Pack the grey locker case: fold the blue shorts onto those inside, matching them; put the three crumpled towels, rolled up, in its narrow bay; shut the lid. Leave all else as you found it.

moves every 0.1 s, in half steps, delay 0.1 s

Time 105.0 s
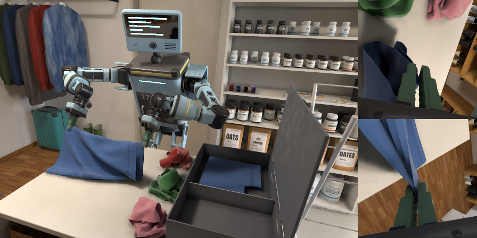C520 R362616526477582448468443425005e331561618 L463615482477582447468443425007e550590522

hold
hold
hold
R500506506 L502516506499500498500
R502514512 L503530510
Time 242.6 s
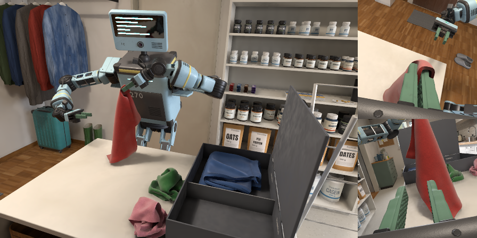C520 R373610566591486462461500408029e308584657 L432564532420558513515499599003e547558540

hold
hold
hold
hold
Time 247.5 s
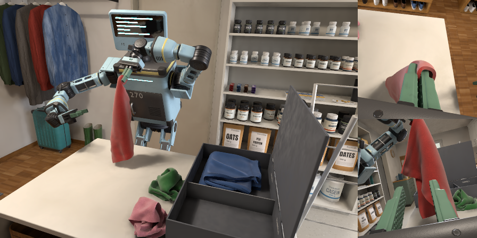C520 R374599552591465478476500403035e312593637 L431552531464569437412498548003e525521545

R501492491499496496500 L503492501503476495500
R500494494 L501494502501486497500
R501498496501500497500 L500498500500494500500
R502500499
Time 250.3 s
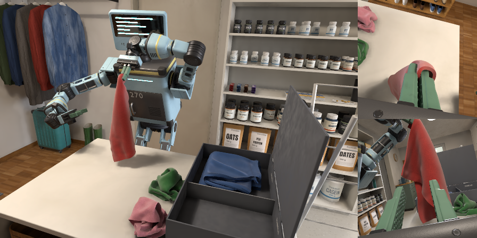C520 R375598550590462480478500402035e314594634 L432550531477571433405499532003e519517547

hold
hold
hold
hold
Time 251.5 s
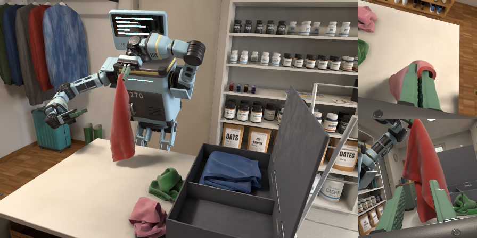C520 R375598550590462480478500402035e314594634 L432550531477571433405499532003e519517547

hold
hold
hold
hold
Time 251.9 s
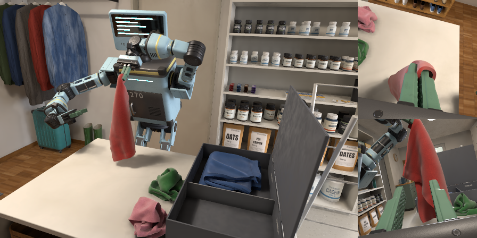C520 R375598550590462480478500402035e314594634 L432550531477571433405499532003e519517547

hold
hold
hold
hold
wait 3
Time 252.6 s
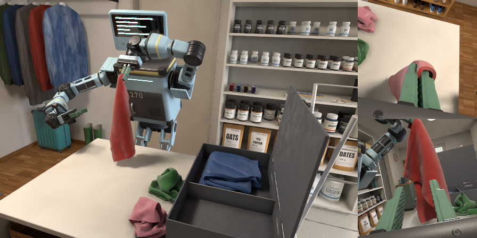C520 R375598550590462480478500402035e314594634 L432550531477571433405499532003e519517547

hold
R512500504497504497500
R525502511496510493500
R532504515497512490500
R534502514497512490500
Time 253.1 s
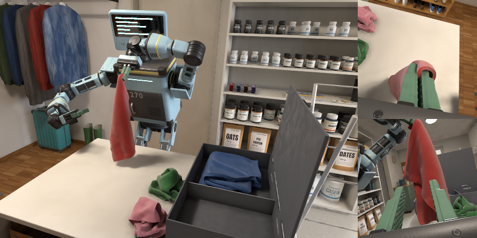C520 R377598551589460477475499403035e314595636 L432550531477571433405499532003e519517547

R536502513494512489500e504514511
R537504515494512489500
R539504517494512489500
R542502518494514489500
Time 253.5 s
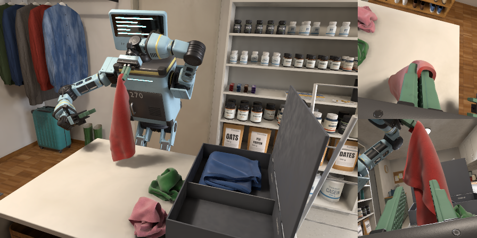C520 R385599554583452471466498406035e314598639 L432550531477571433405499532003e519517547

R542502518494514487500
R539504517494514487500
R539504517496514487500
R537502515496514489500
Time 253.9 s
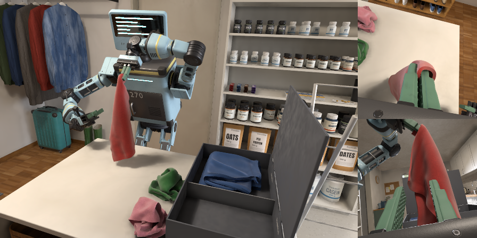C520 R394599557574443464456498410035e317606642 L432550531477571433405499532003e519517547

R535504516495512491500
R534504514494512489500
R532504513495510491500e530546515
R527502512498510492500e532544519
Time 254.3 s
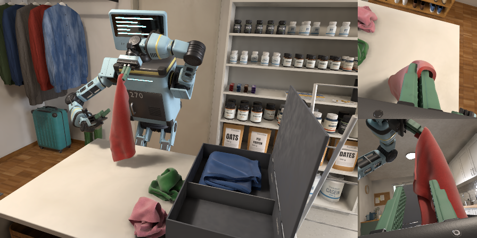C520 R402600561566436459447499415035e322614644 L432550531477571433405499532003e519517547

R516500510498506494500e521528514
R505500503
hold
R500500500
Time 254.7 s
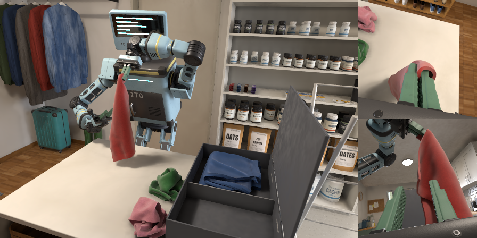C520 R406600562561433458443500418035e327620647 L432550531477571433405499532003e519517547

hold
hold
hold
R508498491500496500500e510510492
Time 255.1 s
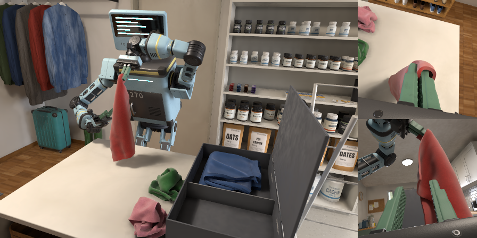C520 R406600562561433458443500418035e327620647 L432550531477571433405499532003e519517547

R517496482500494500497e518518484
R521494480500492500500e517514475
R521492480500492500500
R521490480499492498500
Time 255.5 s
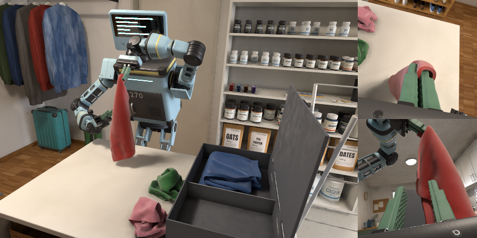C520 R409599559563433461447500415032e329623644 L432550531477571433405499532003e519517547

R522488482499490498496
R524486484500490500500
R524484484500492500500
R525482486500494500500
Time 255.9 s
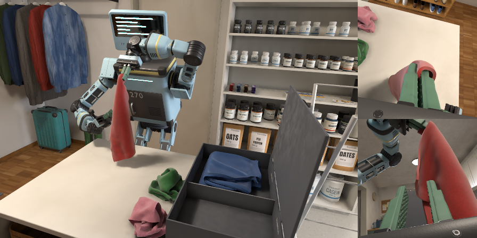C520 R414596555565432466453500412028e332624637 L432550531477571433405499532003e519517547

R525480487
R525476487
R523474488500500500497e510500478
R522474489e508500479
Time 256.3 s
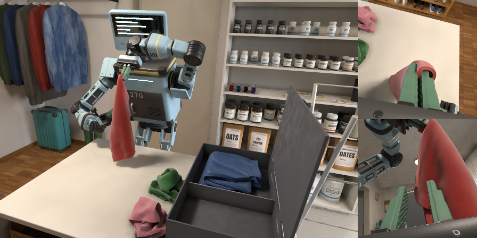C520 R420591552566432467455500411028e335624632 L432550531477571433405499532003e519517547

R522474489e511502482
R522476489e513504481
R520478489e513502481
R520480489e511502484
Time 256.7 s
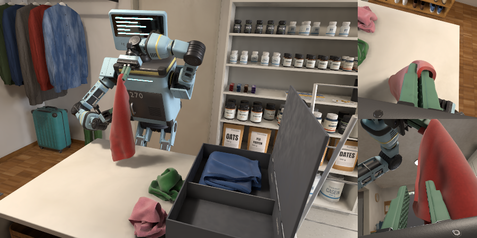C520 R425586550566432467455500411025e337625627 L432550531477571433405499532003e519517547

R518478490500502500497e513500481
R517482488
R516484491
R509490495
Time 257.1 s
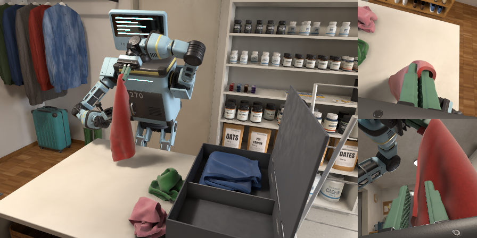C520 R429582547565432467455500411022e340625623 L432550531477571433405499532003e519517547

hold
hold
R500500500500500500490
hold
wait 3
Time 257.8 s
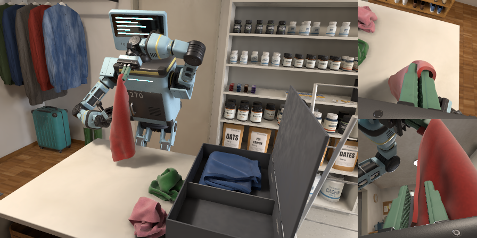C520 R429581547565432467455500411022e340625622 L432550531477571433405499532003e519517547

hold
hold
hold
R500498500500500500495
hold
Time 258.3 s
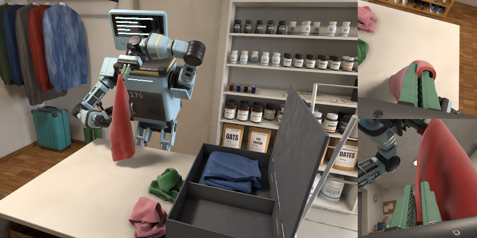C520 R429581547565432467455500411005e340625622 L432550531477571433405499532003e519517547

hold
R502500499
R502500499500500500495
hold
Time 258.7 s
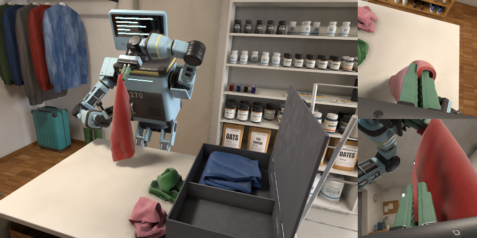C520 R430581547565432467455500411003e341625622 L432550531477571433405499532003e519517547

hold
hold
hold
hold
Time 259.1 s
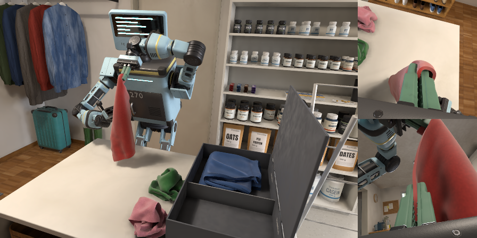C520 R430581547565432467455500411003e341625622 L432550531477571433405499532003e519517547

hold
hold
hold
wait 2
R491496497503500503500 L499500496498508501500
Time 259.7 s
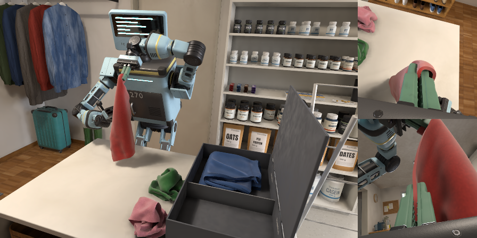C520 R430581547565432467455500411003e341625622 L432550531477571433405499532003e519517547

R480492496505502509500 L498500494496514501500
R475490495506502511500 L499502492497518503500
R475492494506502511500 L499502490497518503500
R476492491506504511500 L498502488499518503500
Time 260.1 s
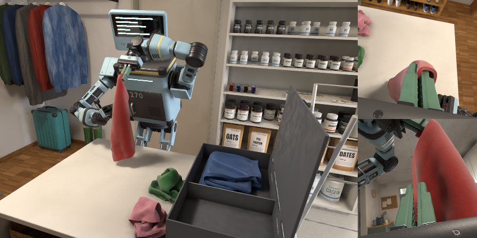C520 R426579546569436464454500411003e336622623 L432551530470569435409499541003e522520546

R474492492508504512500 L496502489496520501500
R473492490508502512500 L496504489496522501500
R471490488508502512500 L496504487497522503500
R472492486508504512500 L495504485497522503500e528520497
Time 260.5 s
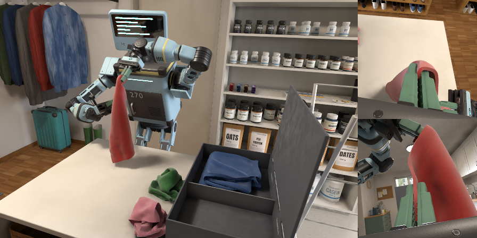C520 R420577544573445460452500412003e329615625 L431551527460568438416499554003e528524544

R472492484506504513500 L495504485497522503500
R472490484507504515500 L494504483497524503500
R468492481509504514500 L494506481495524504500
R470492478509504514500 L493506479495524504500
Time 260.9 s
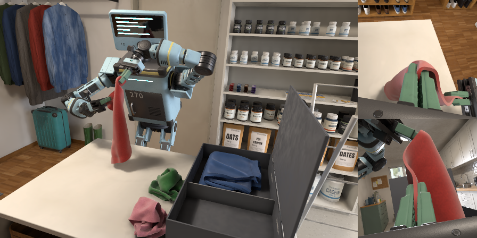C520 R414575541577455455450500413003e322606626 L430552524449566445426499567003e533529543

R472492478509504516500 L493508479497524503500
R471492476509504516500 L491508480497526503500
R470494474509506516500 L491508480495526504500
R472494471509506516500 L493508477496524506500
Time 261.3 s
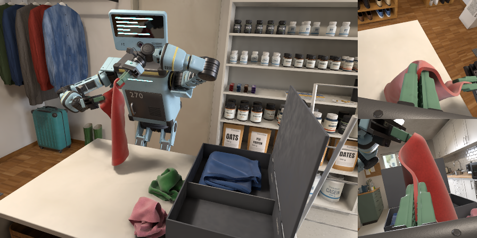C520 R408574536580467451448501415003e317595626 L428554519438563453440500580003e538536541

R472494471512506517500 L492510475497522505500
R471494470514506518500e485422492 L491510473497522505500
R470494468514506518500 L489510474497520505500
R472496465514506518500 L491512471498520507500
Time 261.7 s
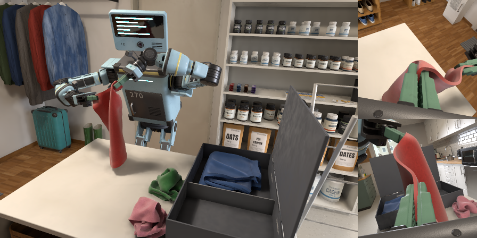C520 R402572530582482445444501417003e313581625 L426557514429560463454500589003e540543540

R471498463515506520500 L490514470498520507500
R473496463514506518500 L489512468498518507500e496520493
R474496464514506518500 L488512470497518505500
R474498464512504517500 L488514470497518505500
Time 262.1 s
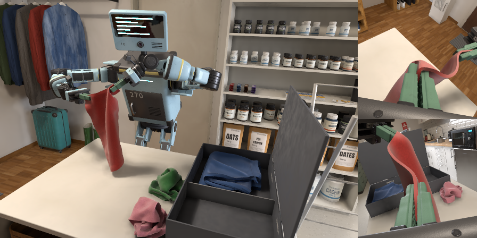C520 R395571522581500441441501419003e312565622 L424560507422556474468499595003e540548538

R475496464512504517500 L488514470497516505500
R477500463514506517500 L487516468499516504500
R478498465511506515500 L488514470499516504500
R477498463511504515500e525446475 L490514470497514505500
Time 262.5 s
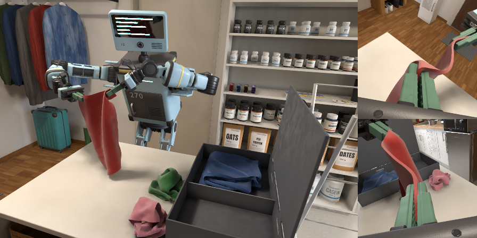C520 R390571514578516439438501421003e316551618 L421563501417554483480499598003e536554536

R477498463511504515500e530444475 L490514470497514505500
R479498463511506515500 L490514470497514505500
R481504466511506513500 L489518472499514503500
R489496480505504509500 L492506482499508503500
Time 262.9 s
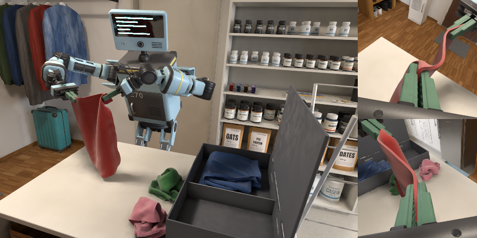C520 R385571506573530439436501423003e321540613 L419567494414551492491500600003e531560534

R496500493
hold
hold
hold
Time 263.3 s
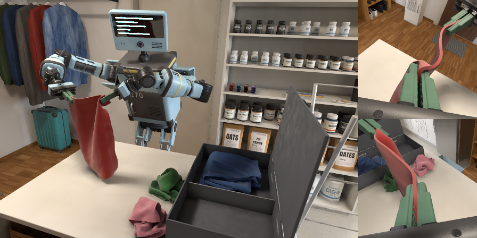C520 R383570503571534439435500424003e324537611 L418567492413550495494500600003e529561533

R500500500
hold
hold
hold
